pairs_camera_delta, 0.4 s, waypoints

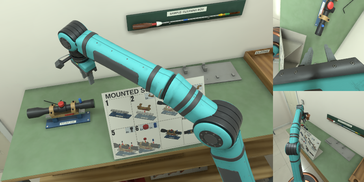R -204 -54 960, 5 60 80, -69 -56 46, 39. Base. Camera 1757, -7 -69 -72

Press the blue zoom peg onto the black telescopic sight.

position x=+95 y=-9 z=-20 rotation rx=+6.1 ry=-38.3 rz=-32.0 | base forward=+0 left=+0 turn_left=+0.0
